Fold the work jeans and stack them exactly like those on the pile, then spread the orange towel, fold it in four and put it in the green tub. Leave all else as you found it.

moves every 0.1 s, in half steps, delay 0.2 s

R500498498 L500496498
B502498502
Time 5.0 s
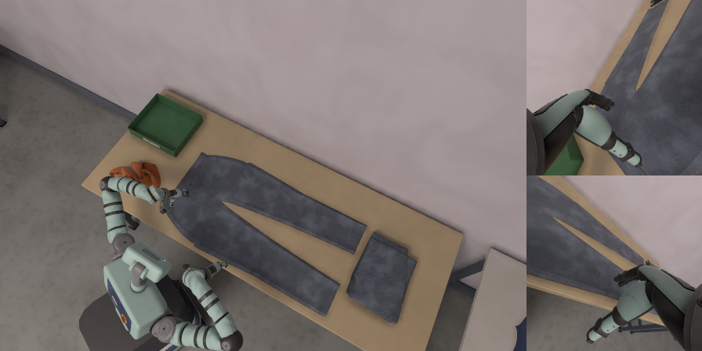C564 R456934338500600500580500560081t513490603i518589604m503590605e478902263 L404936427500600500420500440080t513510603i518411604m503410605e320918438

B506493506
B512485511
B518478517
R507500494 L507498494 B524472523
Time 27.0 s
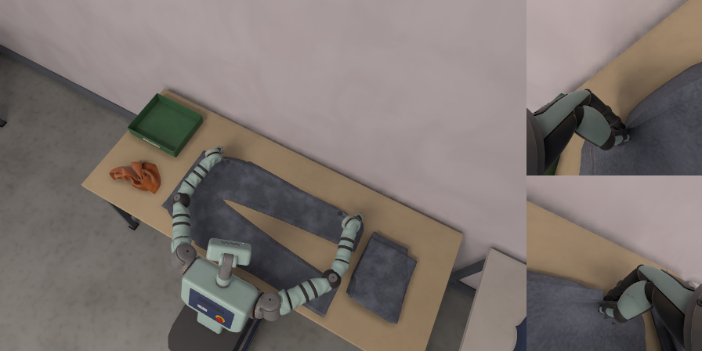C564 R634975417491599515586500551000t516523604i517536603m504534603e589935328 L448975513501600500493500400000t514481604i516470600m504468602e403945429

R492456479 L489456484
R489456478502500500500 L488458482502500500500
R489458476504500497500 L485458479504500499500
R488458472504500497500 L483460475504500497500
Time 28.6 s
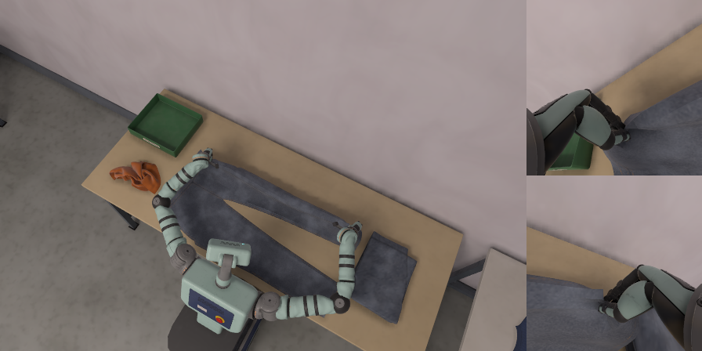C564 R623949397495597522586493551000t516523604i517536603m504534603e593921301 L438950494504600507493507400000t514481604i516469601m504468602e382935422

hold
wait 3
R498490492504500497500 L495492495504500497500
R495482487505500495500 L492488491505500497500
R492474481507500494500 L489482486507500496500
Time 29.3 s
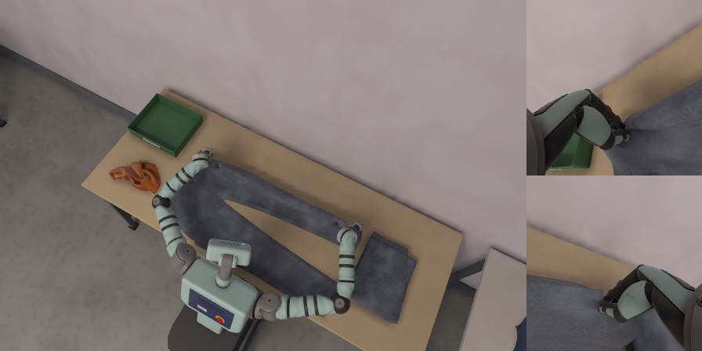C564 R623949397495597523586493551000t516523604i517536603m504534603e593921300 L438949494504600507493507400000t514481604i516469601m504468602e381935422

R489468478509500494500 L488478482509500494500
R488462474511500494500 L486476480511500494500
R488458470511500494500 L485474479513500493500
R488462472511500494500 L486474480511500494500
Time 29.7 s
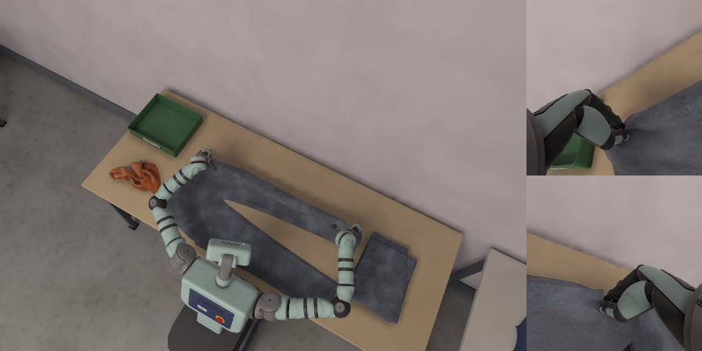C564 R621944394499596528585486551000t516523604i517536603m504534603e592919294 L436946491508599513494514401000t514481604i516469601m504468602e375933418

R489466476509500496500t501531487 L486478482509500494500
R492472481507500496500 L489484486507500494500
R495480487505500497500 L492486491505500497500
R498488490 L495490495
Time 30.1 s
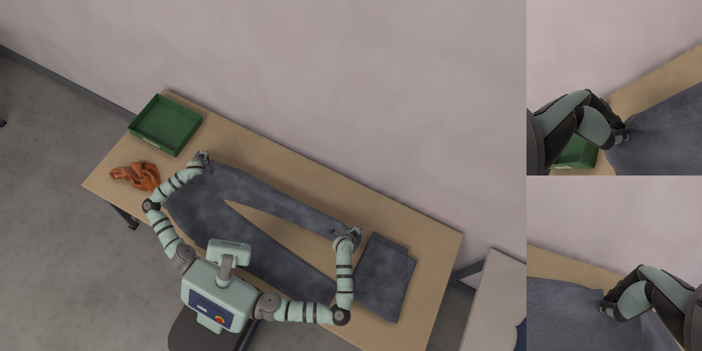C564 R618937389503593535584479549000t516523604i517536603m504535604e591917287 L434942488513597521495522403000t514481604i517469601m504468602e369931414

hold
L498494498
hold
R501492496
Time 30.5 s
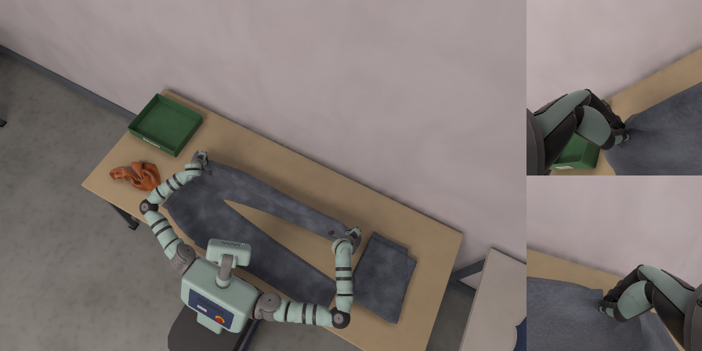C564 R618936388504593537584477549000t516523604i517536603m504535604e591916286 L434942487513596523495523403000t514481604i517469601m504468602e369930414

B498500500
B490500500
B476500500
B461500500
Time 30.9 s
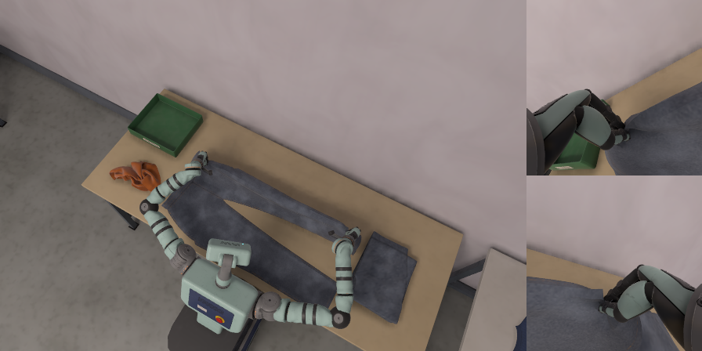C564 R618936387503593537584478549000t516523604i517536603m504535604e590916284 L434942487513597522495523403000t514481604i517469601m504468602e368930412

B451500499
B445500499
B444500500
L499500504500500500500 B448500500
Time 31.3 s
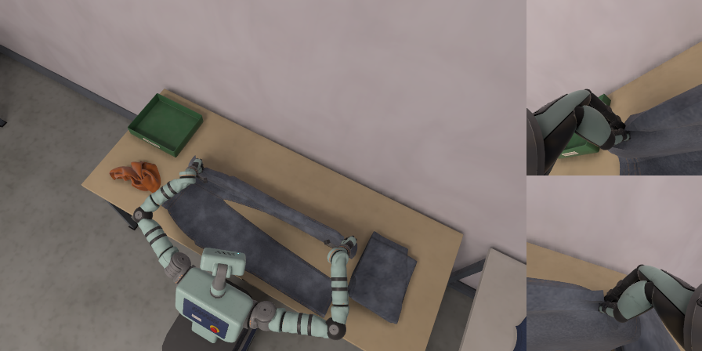C564 R608935370504593537584477549000t516523604i517536603m504535604e580916266 L425941470514596523495524403000t514481604i517469601m504468602e358930394

B457500499
L501500504 B468500499
B483500500
hold
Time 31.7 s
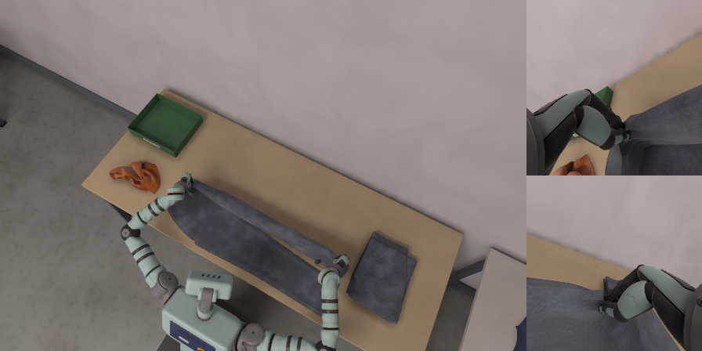C564 R598935351504593537584477548000t516523604i517536603m504535604e571916250 L415941451514596523495524403000t514481604i517469601m504468602e350930378

hold
hold
hold
hold
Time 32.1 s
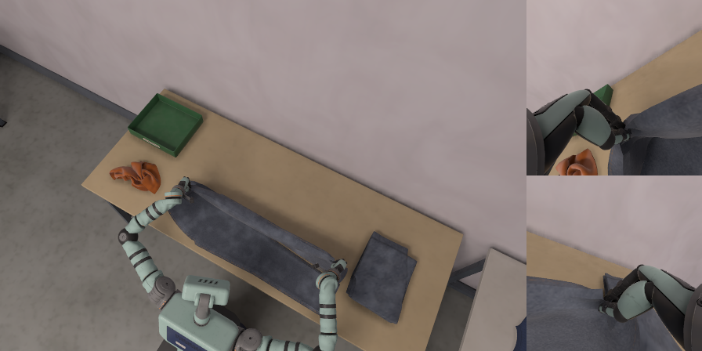C564 R598937351503593536584478549000t516523604i517536603m504535604e571917249 L415943451514597522494523403000t514481604i517469601m504468602e349931376

hold
hold
R500498500 L500498500
hold
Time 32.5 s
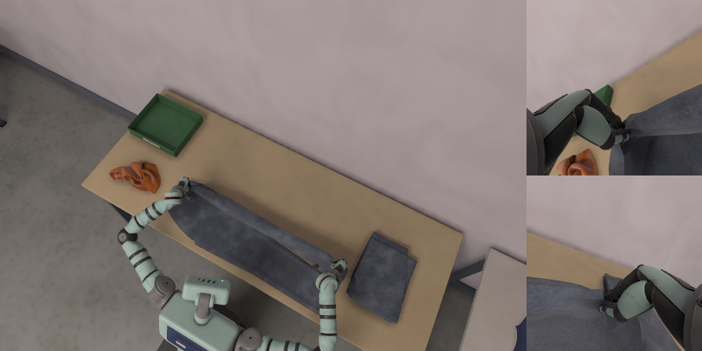C564 R598936349504593537584477549000t516523604i517537603m504535604e570916248 L414941449514596523495524403000t514481604i517469601m504468602e349930376

L497494496
hold
hold
hold
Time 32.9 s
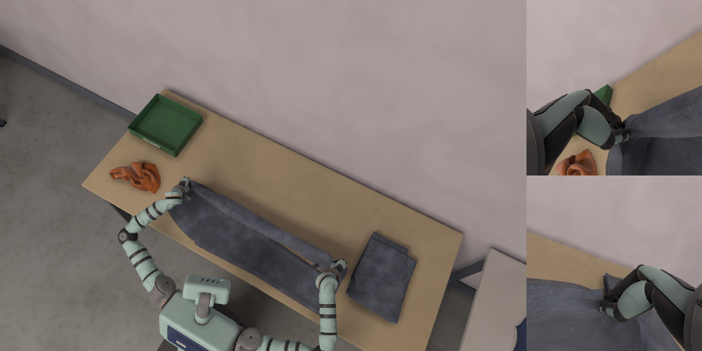C564 R597936350504593537584477549000t516523604i517537604m504535604e570916248 L415942450514596523495523403000t514481604i517469601m504468602e349930376

hold
hold
hold
hold
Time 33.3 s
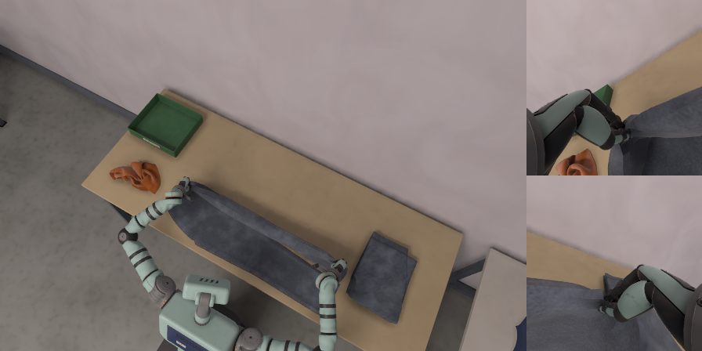C564 R598936350504593537584477549000t516523604i517537604m504535604e570916248 L415942450514596523495523403000t514481604i517469601m504468602e349930376

hold
hold
hold
hold
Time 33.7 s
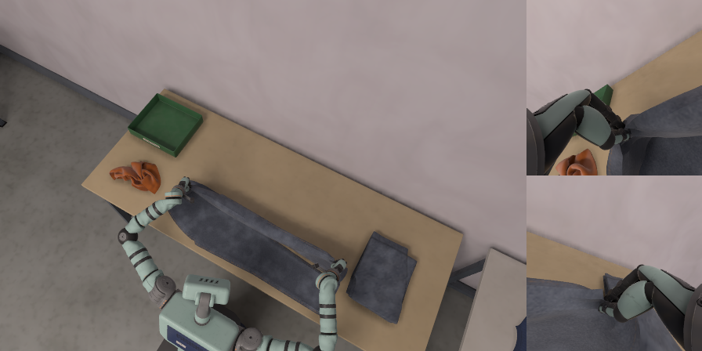C564 R597936350504593537584477549000t516523604i517537604m504535604e570916248 L415942450514596523495523403000t514481604i517469601m504468602e349930376

hold
hold
hold
hold
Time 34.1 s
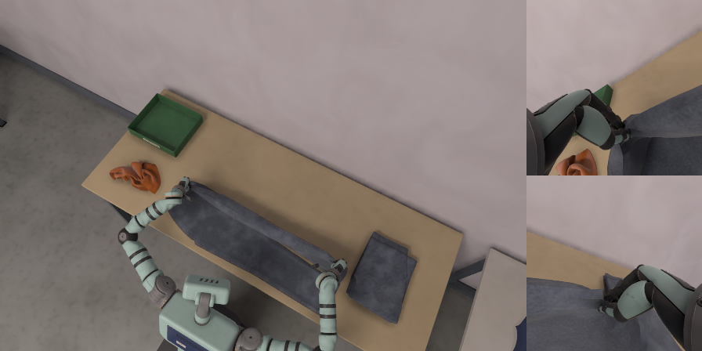C564 R597936350504593537584477549000t516523604i517537604m504535604e570916248 L415942450514596523495523403000t514481604i517469601m504468602e349930376

hold
hold
hold
hold
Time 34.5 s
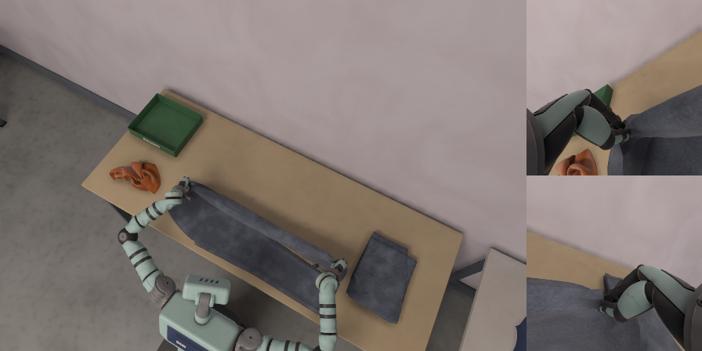C564 R597936350504593537584477549000t516523604i517537604m504535604e570916248 L415942450514596523495523403000t514481604i517469601m504468602e349930376

hold
hold
hold
hold
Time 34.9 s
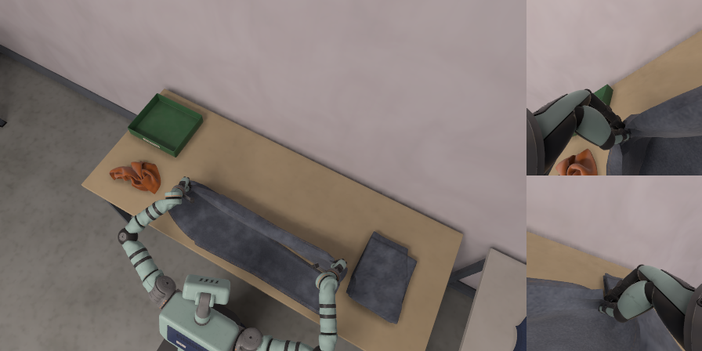C564 R597936350504593537584477549000t516523604i517537604m504535604e570916248 L415942450514596523495523403000t514481604i517469601m504468602e349930376

R499500494502500500500 L495500495502500500500
R496506491504500497500 L492504489504500497500
R493512485505500497500 L489510486505500497500
R492520481507500496500 L486514482507500496500
R492526479509500494500 L485518479509500494500
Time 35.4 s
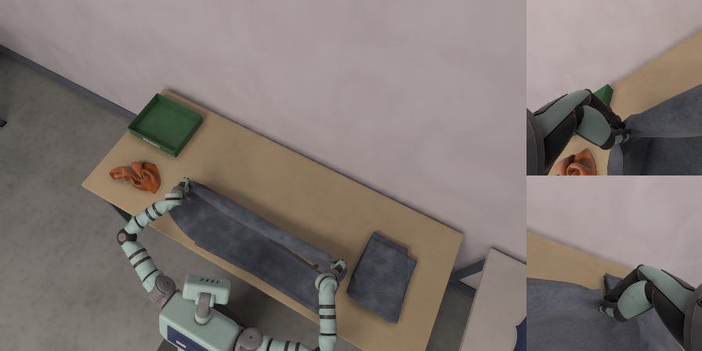C564 R597938349505592538584476548000t516523604i517537604m504535604e570916246 L414943449515596524495525403000t514480604i517469601m504468602e346929374

R489528476511500494500 L483522479511500494500
R487530474511500494500 L483524477511498496500
R488530474511500494500 L485522477511498496500
R488530474511500494500 L485522477511500494500
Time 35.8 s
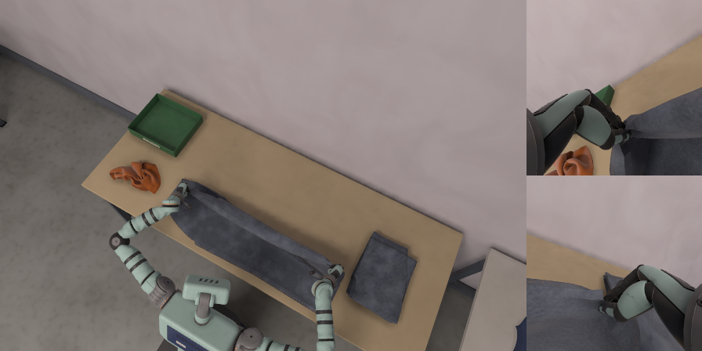C564 R595944345508589545583469546000t516523604i517537604m504535604e567915238 L411949445518593531496532405000t514480604i517469601m504468602e340923366

R487530474511500496500 L485522479511500494500
R486528472511500496500 L485522479509500494500
R486528472509500494500 L485524479509502494500
R487524474507498496500 L487522478507502496500
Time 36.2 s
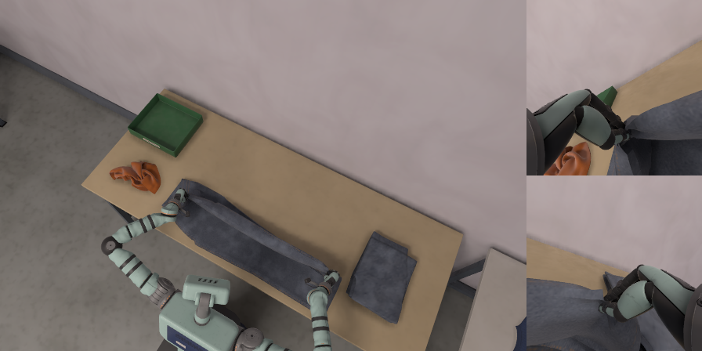C564 R592952340512584552582462543000t516524604i518537604m503535604e564912232 L409954440522589539499540409000t514480604i517469601m504468602e338911358

R490516480 L487520478505500497500
L491512486
hold
hold
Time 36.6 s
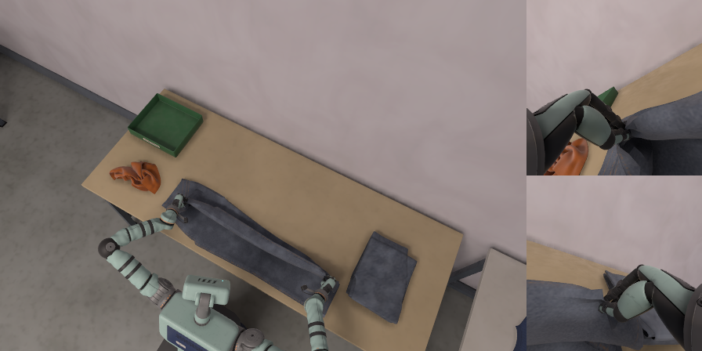C564 R589957336513582556580458542000t516524604i518537604m503535604e562911230 L407960437525587543499545411000t514480604i517469601m504468602e339906355

hold
hold
hold
hold
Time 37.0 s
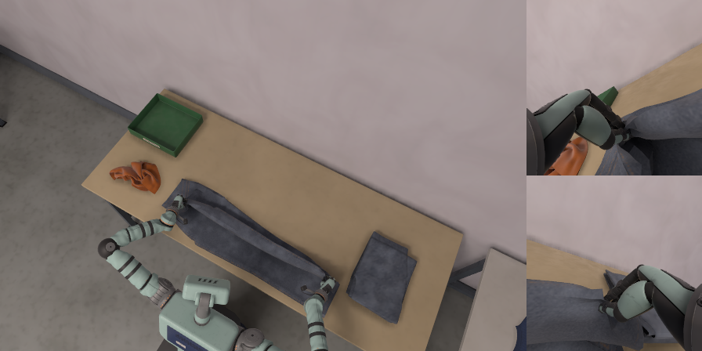C564 R589957336513582556581459542000t516524604i518537604m503535604e562911230 L407960436525587543499545411000t514480604i517469601m504468602e339906355

R498498492 L495498495
R496502489498498500500 L492500491
R493506485496498501500 L489500488502500500500
R490508480494496501500 L487502484
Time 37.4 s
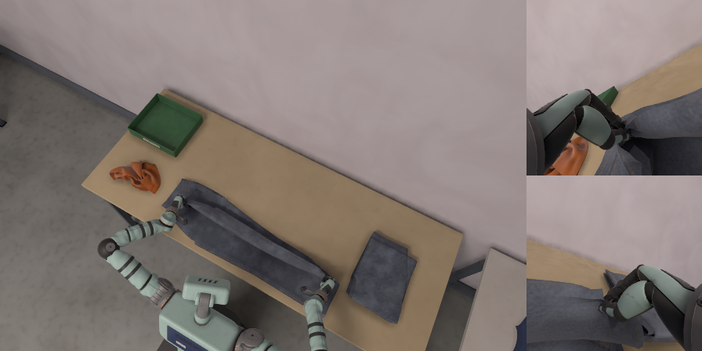C564 R589957335512582555580459543000t516524604i518537604m503535604e562910229 L407960436525587543499545411000t514480604i517469601m504468602e339905355

R487510476493494504500 L486506482
R485514475493494504500 L486508480
R485516475491494504500 L486510480
R485516475491494504500 L486512482
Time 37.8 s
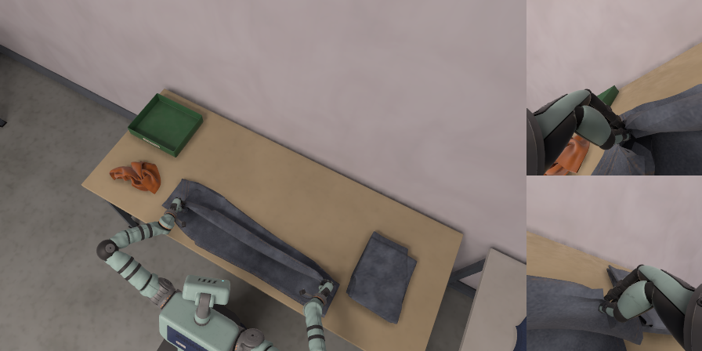C564 R586961331508585552580463548000t516524604i518537604m503535604e559908226 L404962432525586544499546411000t514480604i517469601m504468602e339902352

R485516477493494504500 L489514484
R485516477493494504500 L489514484
R485518475492496502500 L489514486
R487520474496496501500 L489514486
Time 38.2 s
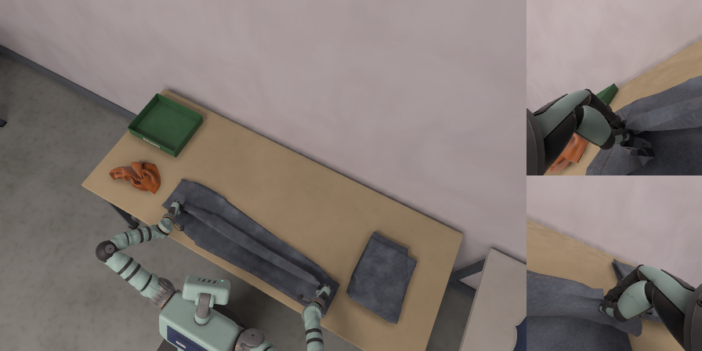C564 R582966326504588547578469554000t516524604i517537604m504535604e557906224 L402966429525586544499546411000t514480604i517469601m504468602e339901351

R487520476498494500500 L489516488
R487520474e498518482 L491518487
R487520474500496500500e501546467 L492520489
R485520479500494500500e501558465 L492520489
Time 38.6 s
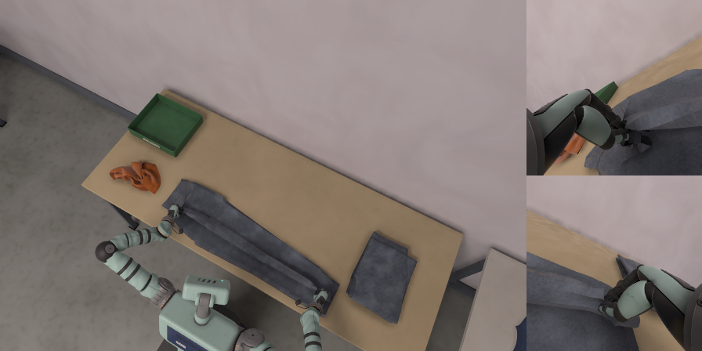C564 R580971321502589545577470557000t516524604i517537604m504535604e555907221 L401970427525586544499546411000t514480604i517469601m504468602e339901351

R488518480e498554470 L494520491
R490518482500496500500e495548476 L494518493
R491512487e495534485 L495512495
R494508491e498518492 L497508496
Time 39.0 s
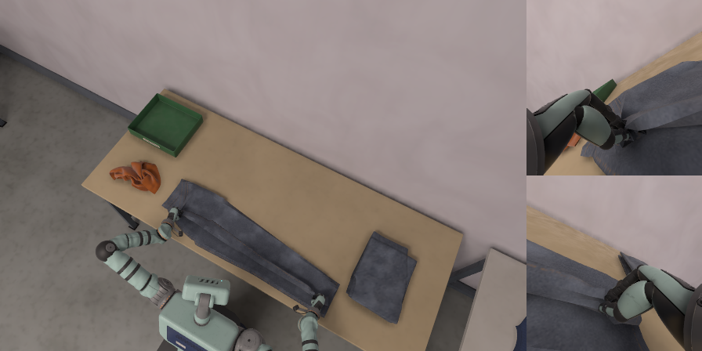C564 R577976317501589545575469559000t516524604i517537604m503535604e554919213 L400975425525586544499546411000t514480604i517469601m504468602e338904352

R497502495498498500500e502508500 L498504498
Rt500525491i498487493m501495497
Rt499521493i498489494m501496498
Rt499523492i498487493m501496497
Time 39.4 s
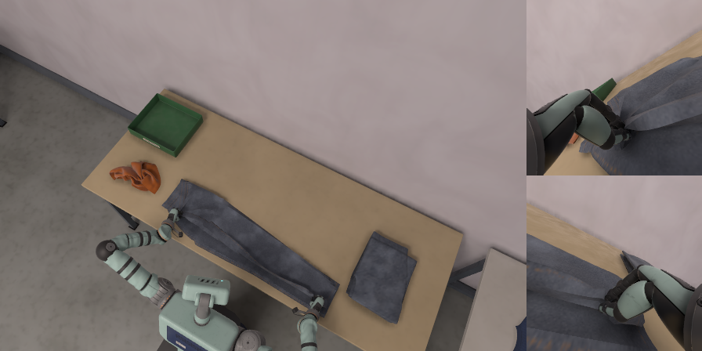C564 R576977316500590545574470560000t516524604i517537604m503535604e553921212 L399976425525586544499546411000t514480604i517469601m504468602e338905353

Rt500526490i498485492m501494496
Rt500525490i498486492m501495496
Rt500524491
Rt500527489i498485491m501494496
Rt500529487i497483490m500493495
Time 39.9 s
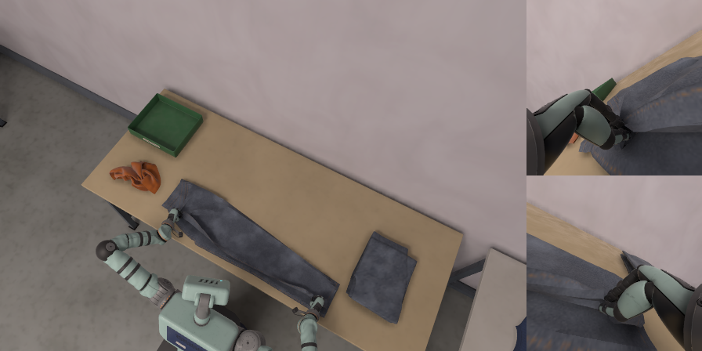C564 R576977316500590544574470560000t516524605i517537604m504536604e553921212 L399976425525586544499545411000t514480604i517469601m504468602e338905353

Rt501531486i497482489m500492495
Rm501492495
hold
Li498511493
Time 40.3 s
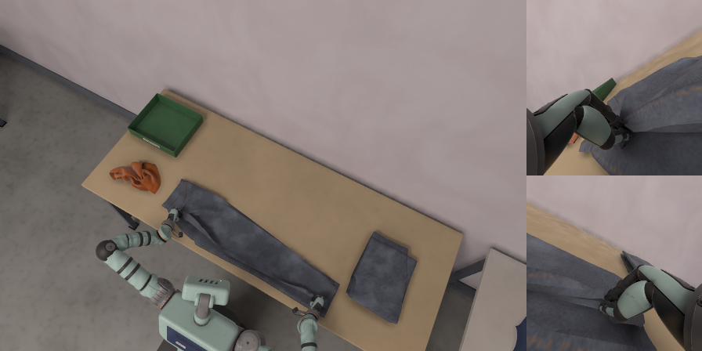C564 R576977316500590544574470560000t516524604i518537604m504535604e553921212 L399976425525586544499545411000t514480604i517469601m504468602e338905353

Rt500524491i498490494m500499498 Lt501477493i499503498m500497500
Rt498508497i500508501m499514502 L498496498t499490498i501486504m499487502
R498494498t497495500i500521502m500522502 L498494498t499501500i501474504m499474503
R498490498t497491501i500520502m500524502 L500492498t498506501i500476503m500479502
R500490498t498489501i499518500m500515500 L500492498t499509501i499479500m501483500
R500490498t499495500i500508499m500506499 L498492498t499505500i499486499m500491500
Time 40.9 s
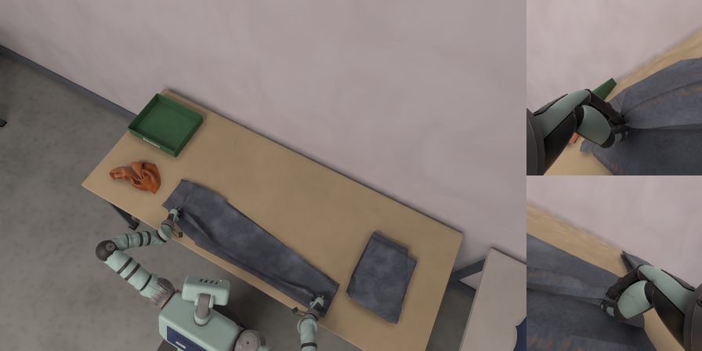C564 R576977316500590544574470560014t514524604i518550605m503552606e553921212 L399976425525586544499545411014t513477604i518452605m503450605e338904353

R497490496 L497490496t500501500i500495500m500496501
R497492495 L497490496i500501501
R499492494 L497490496
R499492496 L497492496
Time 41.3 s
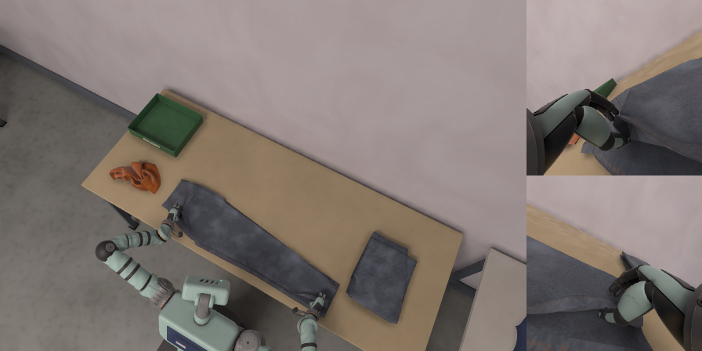C564 R576975316500590544574470560032t513517604i518562605m503562605e552921211 L399975425525586544499545411034t513483604i517436605m503438605e338903352

R497494496 L497494496
R498494498
L499496496
R500496498
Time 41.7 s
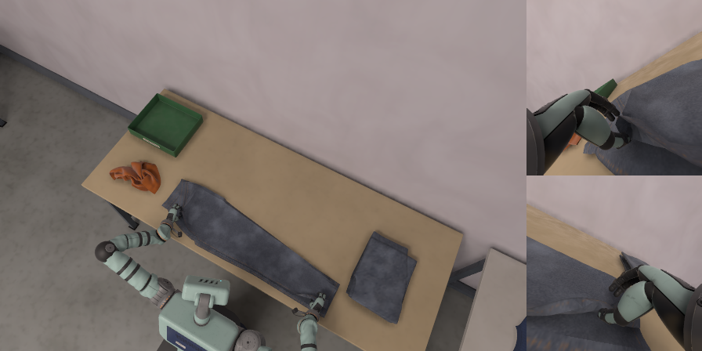C564 R576974315500590544574470560032t513517604i518562605m503562605e552920210 L399974424525586544499545411032t513483604i517438606m504438606e338902351

hold
hold
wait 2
R495488495 L497488495
R492478489 L496478489
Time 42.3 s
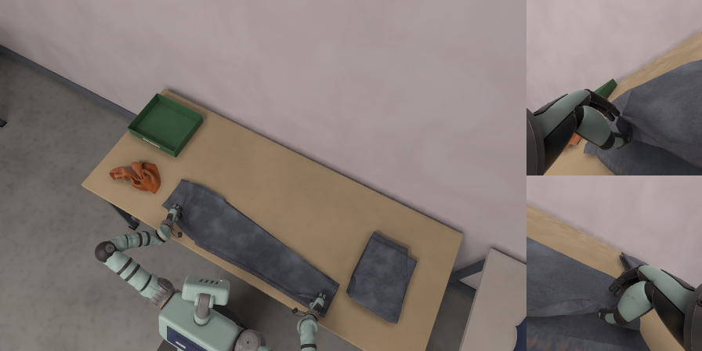C564 R576974315500590544574470560032t513517604i518562605m503562605e552920210 L399973424525586544499545411032t513483604i517438606m504438606e338902351

R493470485 L493468485
R495462485 L489462486498500502500
R503460483494500499500 L483460489493500507500
R509460486487498499500 L480458492488498511500e520456459
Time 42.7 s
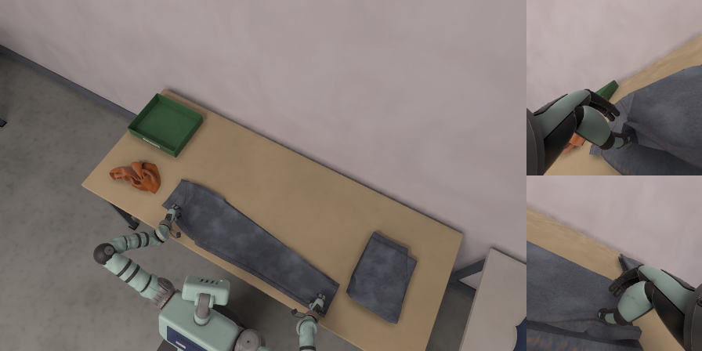C564 R574968313500590544574470560032t513517604i518562605m503562605e548918207 L397968422524587543499545411032t513483604i517438606m504438606e340895345

R516460487485496497500 L477460497484498511500e525458462
R518460486485496497500 L474460503482500512500e534454466
R523464485485496497500 L469462508484500513500e542454475
R530468486485496497500 L466466513484498513500e532470485
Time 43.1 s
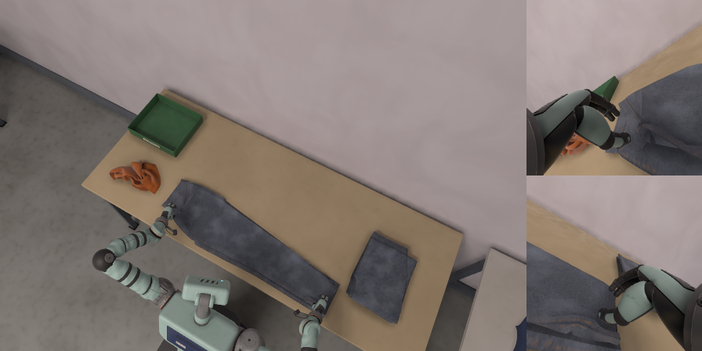C564 R578960309501594535572475565032t513517604i518562605m503562605e545913207 L392960421516593533496534406032t513483604i517438606m504438606e346885337

R536470488485498497500 L461470520484498513500e513488495
R539472490485498497500 L460474525484500511500e507496505
R541478492487498499500 L461480527486500511500e505500513
R541486492489498498500 L464486526488500511500e493512518
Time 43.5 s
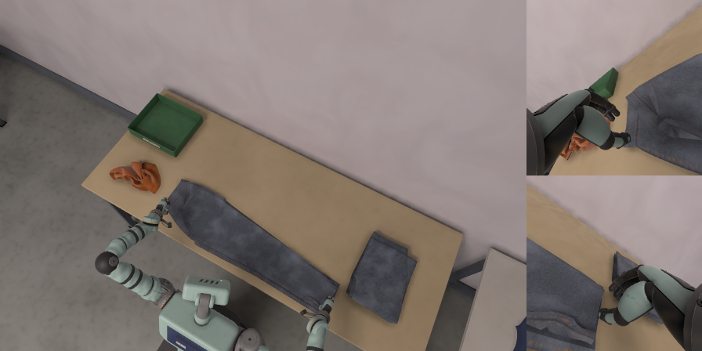C564 R585954307502597523570482569032t513517604i518562605m503562605e546911209 L384954425507597522494522403032t513483604i517438606m504438606e350881334

R534490495491498498500 L471490520491500508500e483520518
R526492497493498497500 L479494515493500506500e481520516
R514494497 L487496507e488512513
hold
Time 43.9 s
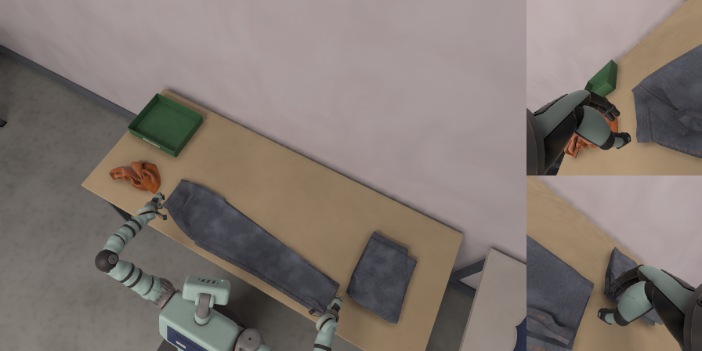C564 R593952306503599517568486572032t513517604i518562605m503562605e549910212 L378952430501599514493514401032t513483604i517438606m504438606e348884337

hold
hold
L498496498
hold
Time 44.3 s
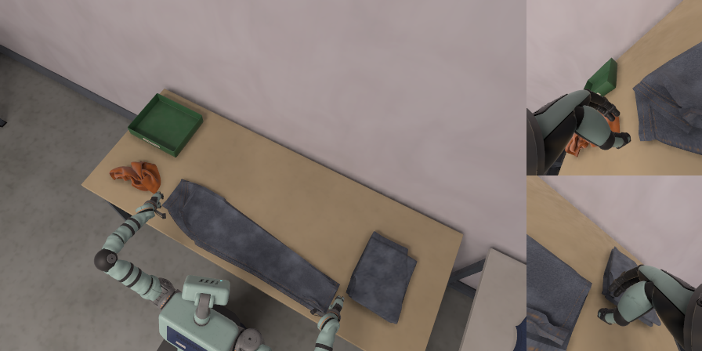C564 R594952305503599516568486572032t513517604i518562605m503562605e550910212 L377952430501599514493514401032t513483604i517438606m504438606e347884338

L504498497t500505500i500495500m500495500
L513500495498504500500t500506500i500494500m500494500e493510507
L523502491498508500500e484520511
L532504489496510501500e479526515
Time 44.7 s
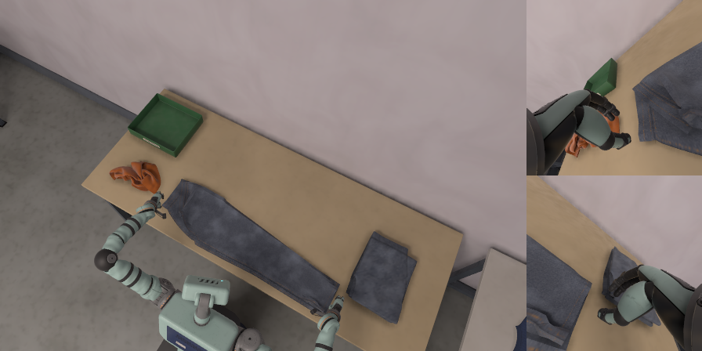C564 R594952305503599516568486572032t513517604i518562605m503562605e550910212 L379952430500599513492513401039t513486605i517435606m504434606e347885338

L540508488494514501500e476532523
L544516487494518499500e479534529
L543520489494518499500e488532529
L539524490494518501500e492530530
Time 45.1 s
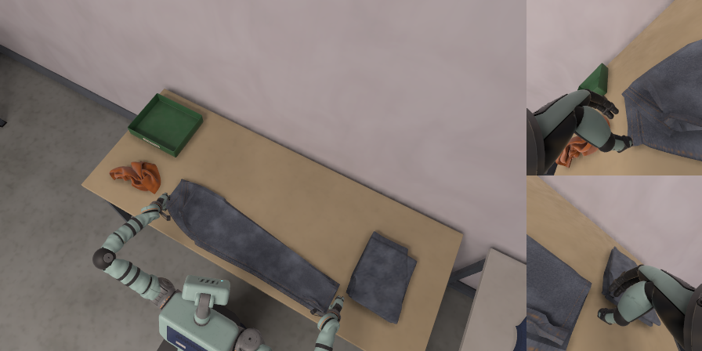C564 R594952305503599516568486572032t513517604i518562605m503562605e550910212 L387955427501600510482510402043t512489604i517433606m504432606e342891342

L535528491494518501500
L529528492494518499500
L521534492494516499500
L515538495496512501500
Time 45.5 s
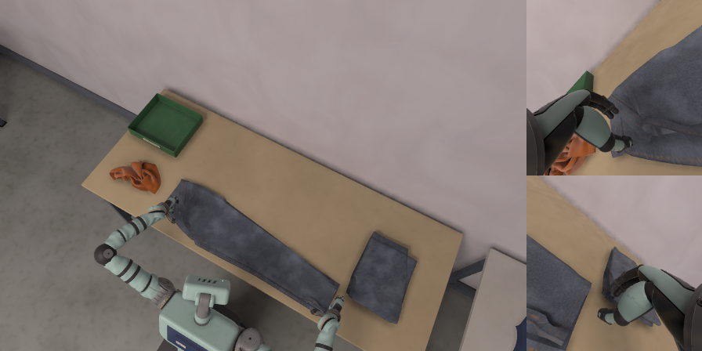C564 R594952305503599516568486572032t513517604i518562605m503562605e549910212 L396961426501600505468505405044t512489604i517433606m504432606e340897348

L511542496496508501500
L509544496496506501500
L505536497498504500500
L502526498498502500500
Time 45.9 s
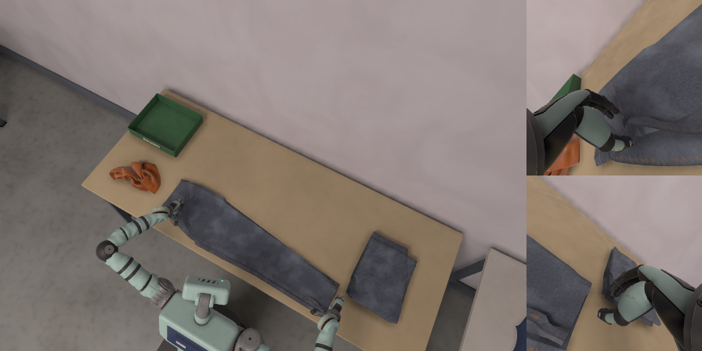C564 R594952305503599516568486572032t513517604i518562605m503562605e549910212 L399971425501600501461501408044t512489604i517433606m504432606e339903353

L500516498498502500500
hold
hold
hold
